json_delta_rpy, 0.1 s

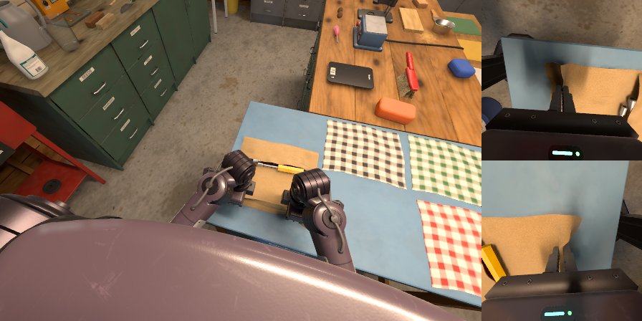R 344 -86 899, 3 0 -100, -100 1 -3, 10. L 346 85 897, 3 0 -100, 100 -1 3, 2. Base. Camera 119 18 1518, 50 14 -86, 27 -96 0

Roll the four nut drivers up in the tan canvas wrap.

{"right": {"position": {"x": -2.6, "y": 0.3, "z": 0.1}, "rotation": {"roll": 0.1, "pitch": -0.1, "yaw": 0.0}, "grip": 0.21}, "left": {"position": {"x": -2.6, "y": 0.0, "z": 0.1}, "rotation": {"roll": 0.0, "pitch": -0.2, "yaw": 0.0}, "grip": 0.21}}
